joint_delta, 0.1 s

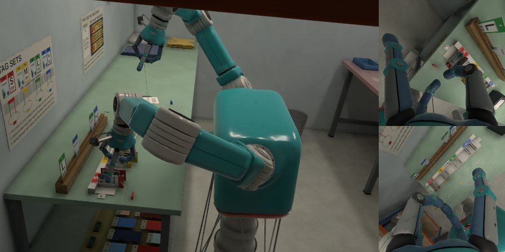R joints 143 50 -83 87 -58 100 69, 404 -92 424, 33 -1 -94, -94 0 -33, 0, tips 0 -5 111, 76 0 122, 0 6 111, -81 0 120. L joints 126 67 -103 117 -68 62 68, 439 160 185, 20 -17 -96, 98 0 21, 13, tips 0 13 111, 93 0 111, 0 -13 111, -93 0 111. Torso joints 315. Base. Camera 218 1046 788, 1 -89 -46, -100 -5 8

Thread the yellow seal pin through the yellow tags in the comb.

Rt500505495i501500500m500491494r496500497 L500500500500500500500501t500500500i504500497m500500500r497500497 B500500500
